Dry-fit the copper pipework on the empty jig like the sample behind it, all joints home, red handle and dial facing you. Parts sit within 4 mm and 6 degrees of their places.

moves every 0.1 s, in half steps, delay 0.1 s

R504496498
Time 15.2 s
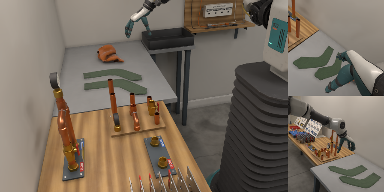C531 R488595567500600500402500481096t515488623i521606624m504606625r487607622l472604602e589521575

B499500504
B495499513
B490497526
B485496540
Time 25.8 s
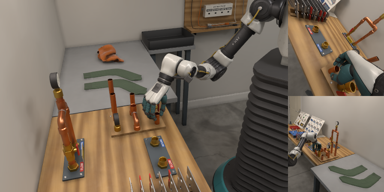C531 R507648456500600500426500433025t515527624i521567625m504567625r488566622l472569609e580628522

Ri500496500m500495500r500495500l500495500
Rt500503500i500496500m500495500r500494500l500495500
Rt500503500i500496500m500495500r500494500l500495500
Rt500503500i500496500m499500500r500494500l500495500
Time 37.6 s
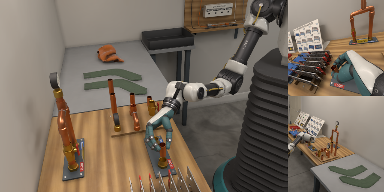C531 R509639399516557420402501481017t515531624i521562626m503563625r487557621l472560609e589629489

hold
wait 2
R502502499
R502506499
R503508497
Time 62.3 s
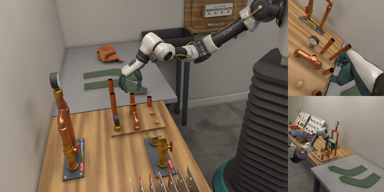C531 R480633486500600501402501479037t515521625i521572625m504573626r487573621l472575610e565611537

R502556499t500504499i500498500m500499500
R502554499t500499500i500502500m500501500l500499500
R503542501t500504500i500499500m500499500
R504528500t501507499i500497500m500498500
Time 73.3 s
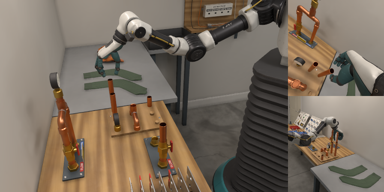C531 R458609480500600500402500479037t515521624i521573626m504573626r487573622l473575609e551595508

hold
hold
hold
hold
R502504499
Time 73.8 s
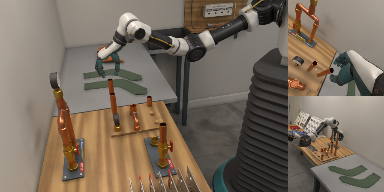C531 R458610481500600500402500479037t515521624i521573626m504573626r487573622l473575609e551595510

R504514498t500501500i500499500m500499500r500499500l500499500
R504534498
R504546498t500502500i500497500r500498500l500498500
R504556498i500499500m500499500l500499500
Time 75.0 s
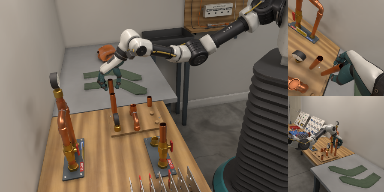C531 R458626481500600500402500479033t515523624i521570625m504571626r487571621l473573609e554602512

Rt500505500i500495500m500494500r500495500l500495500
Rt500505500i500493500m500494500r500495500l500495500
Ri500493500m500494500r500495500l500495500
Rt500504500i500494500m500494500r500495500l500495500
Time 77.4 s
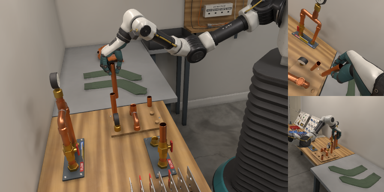C531 R464604477500600500402500479015t515531624i521561626m503561625r487554622l472557609e552597509

R594464436497500499500
R594486425
R589500418
R584514412
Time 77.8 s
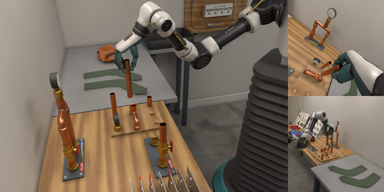C531 R481598464499600499402499479015t515531624i521561626m503561625r487554622l472557609e555602503

R577522406498500501500
R568528404
R558534401
R549542401499500498500
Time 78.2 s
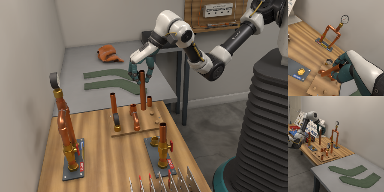C531 R495603446499600498402499479015t515531624i521561626m503561625r487554622l472557609e566609487

R544546403
R534546416
R525540435498500501500
R517534458
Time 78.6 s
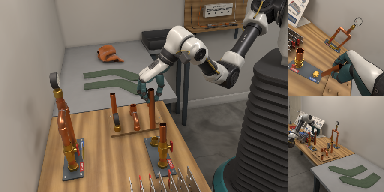C531 R502612429500600498402499479015t515531624i521561626m503561625r487554622l472557609e577612473

R511526476
R507514491
Ri499492497m501497499
R502496499
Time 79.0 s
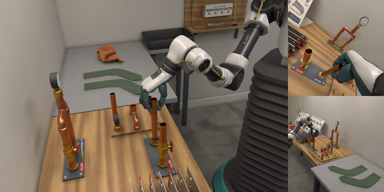C531 R503617424500600497402499479015t515531624i521561626m503561625r487554622l472557609e581613470

hold
hold
hold
R504496500
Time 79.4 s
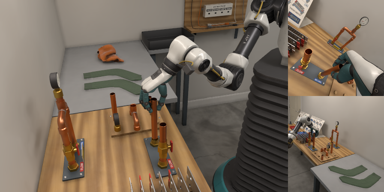C531 R503617424500600497402499479015t515531624i521561626m504561625r487554622l472557609e581613470

R504500500
R506504499
R508508499
R506508498
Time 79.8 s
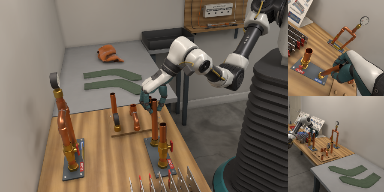C531 R504618424500600497402499479015t515531624i521561626m504561625r487554622l472557609e582613470

R504508498
R503508501
R503510501
R503514501
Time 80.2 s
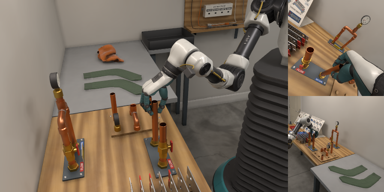C531 R504620424499600497402499479015t515531624i521561626m504561625r487554622l472557609e583614471

R503496501500500500500
R504492500
hold
R504496500
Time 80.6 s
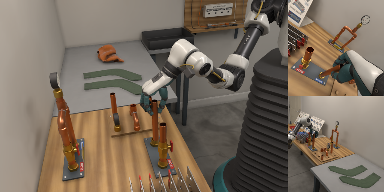C531 R504620424499600496402499479015t515531624i521560625m504561625r487554622l472557609e583615471

hold
Rt502511497m500497499
R504494500
R504488500502500499500
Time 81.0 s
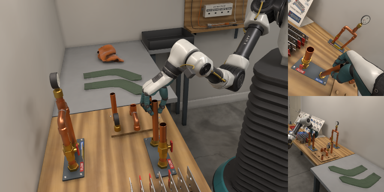C531 R504620424499600496402499479015t516531624i521560625m504561625r487554622l472557609e583615471

R504482500
hold
R502490499
hold
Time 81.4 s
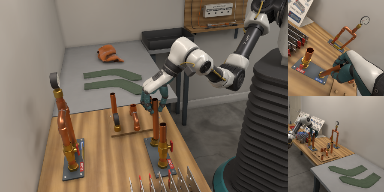C531 R504619424500600497402499479015t516531624i521560625m504561625r487554622l472557609e582614470

hold
R503496501
hold
hold
R503498501
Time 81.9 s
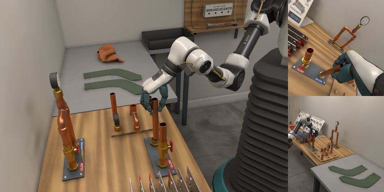C531 R504618424500600497402499479015t516531624i521560625m504561625r487554622l472557609e582614470

R500500504
R496504506
R496504506
R497506503
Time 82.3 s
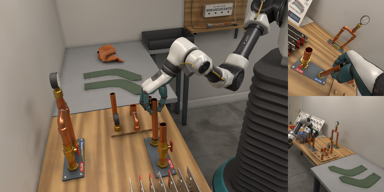C531 R503619425500600497402499479015t516531624i521560625m504561625r487554622l472557609e582614471

R501508502
R503510501
R506510498
R505508496503500501500
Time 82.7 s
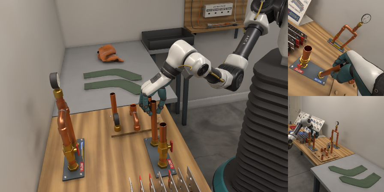C531 R503622425500600497402499479015t516531624i521560625m504561625r487554622l472557609e582615472

R507506495503500503500
R507506495503500503500
R507508495503500503500
R505506496503500503500
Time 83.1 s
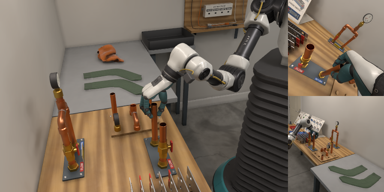C531 R503624424499600499402498479015t516531624i521560625m504561625r487554622l472557609e583615471

hold
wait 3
Rt500509498i499495499
Rt500503500i500498500m500499500
Rt500499500i500501500m500501500r500501500l500501500
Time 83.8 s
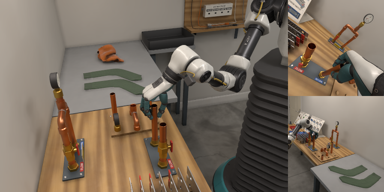C531 R503625424498600500402498479015t516531624i521561626m504561625r487554622l472557609e584616471

Rt500497500i500503500m500503500r500504500l500504500
Rt500495500i500505500m500505500r500506500l500506500
Rt500490499i500510499m500511499r500513500l500513500
Rt500494500i500508500m500508500l500510500
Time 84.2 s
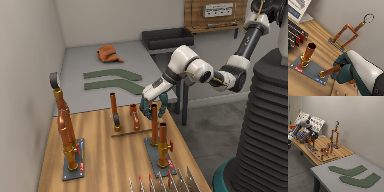C531 R503625424498600500402498479023t515527625i521565626m504565626r487559621l472562609e584616471

Ri500505500r500510500l500510500
Ri500501500
Rr500503500
Rm500499500
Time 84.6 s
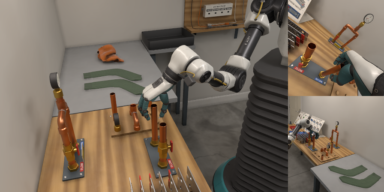C531 R504625424498600500402498479035t515522625i521571625m504572626r487571622l472573609e584616471

R503484501
R503468501t500499500i500501500m500501500r500501500l500501500
R502442499m500501500
R502426499i500501500r500501500
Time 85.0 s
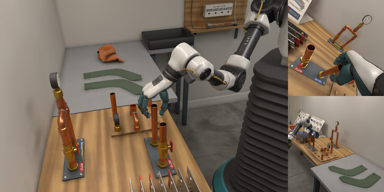C531 R503622424498600500402498479035t515522625i521572625m504572626r487572622l472574609e584615470

R502426504
R498440512t500499500i500501500m500501500r500502500l500501500
R486468534500502500500
R472490557500508500500t500498500i500502500m500502500r500502500l500502500
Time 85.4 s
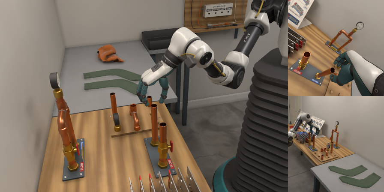C531 R503610425498600500402498479037t515521625i521573625m504573626r487574622l472575609e580610467

R458514581499514498500
R452528592499518498500t500497500i500502500m500502500r500502500l500503500
R450542597501520497500t500498500m500502500
R453546594502522499500i500501500
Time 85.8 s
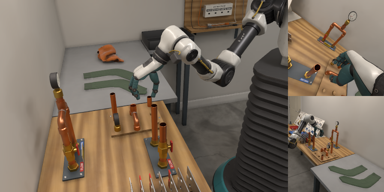C531 R495613440499600500401499488041t515519625i521575625m504575626r487576622l472578609e574612477

R454552591500522500500
R458554585500520500500
R463554572499514498500
R472550557500510500500
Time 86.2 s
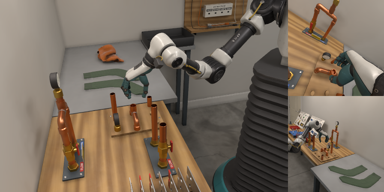C531 R486624457500600501400500502043t515518625i521575625m504576626r487576622l472578609e569616493

R484540535
R494528518
R501514506500500500500
hold
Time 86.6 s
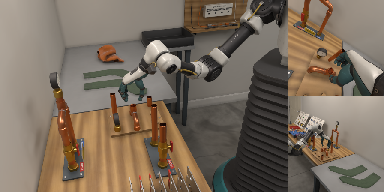C531 R482632464500600500400500505043t515518625i521575625m504576626r487576622l472578609e568618501

hold
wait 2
R502504499m500499500r500499500l500499500
R501514497t500502500r500498500l500498500
R501528497t500506499i500497499m500498499
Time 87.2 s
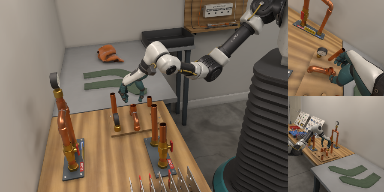C531 R482633464500600500400500505043t515518625i521575625m504576626r487576622l472578609e569618502

R504534498t500501500i500499500m500499500l501498500
R504532500t500504500i500498500m500498500
R504526500t500499500i500501500m501500500
R503512501t500499500i500499500m500499500
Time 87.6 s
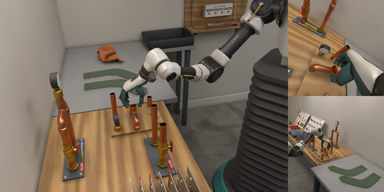C531 R482640464500600501400500505037t515522624i521574625m504574625r487574622l473576609e570620503

R502502499
hold
Rt500504500i500496500m500495500r500495500l500496500
hold
Rt500504500i500496500m500495500r500495500l500496500
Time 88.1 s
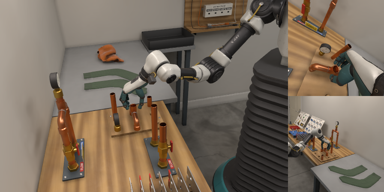C531 R482641464500600501400500505036t515521624i521572625m504572625r487573622l473575609e571620503

Rt500504500i500496500m500495500r500495500l500496500
Rt500504500i500496500m500495500r500495500l500495500
Rt500504500i500496500m500495500r500495500l500495500
Rt500504500i500496500m500494500r500495500l500495500
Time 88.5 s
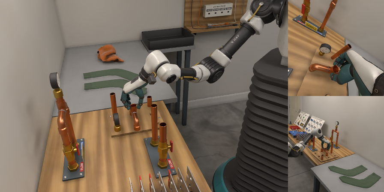C531 R482641464500600500400500505025t515527624i521567625m504566626r487566622l473569609e571620503

Rt500499500i500496500m500500499r500495500l500495500
Rt500504499i500499500m500499499l500496500
Rt501510497i500498499m500498498l500497500
Rt501514497i500496499m500496499
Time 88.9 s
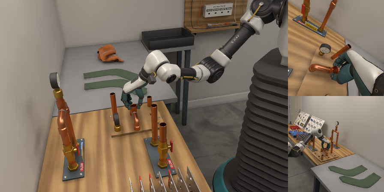C531 R482641464500600500400500505023t515527625i521564626m504564625r487560622l473563609e571620503

Rt500509498
R503494501m501495499r500499500
R503484501i499494498
R503474501
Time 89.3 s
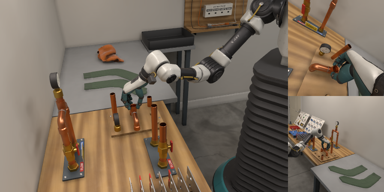C531 R482641464500600500400500505021t515529624i522565626m504565626r487560622l473561609e571620503

R502464499t501509497
R502464499
R504472500
Rt500511497
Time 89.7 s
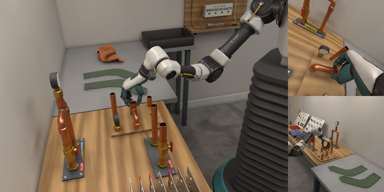C531 R482636464500600500400500505021t516529624i521564625m504564626r487559622l473561609e570619502

Rt500513497i500494498m500495498
R502496499i500493498
hold
hold
